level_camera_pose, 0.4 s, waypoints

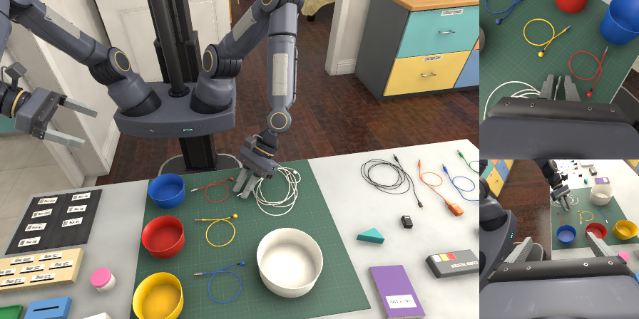R -385 395 546, 82 56 8, 11 -1 -99, 110. L -29 631 530, -50 74 -45, -67 0 74, 22. Camera 647, -4 69 72, 100 5 0
R404599387582556508511499401110 L493658383450574455433500574022

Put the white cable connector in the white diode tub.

L493658383450574455433500574000
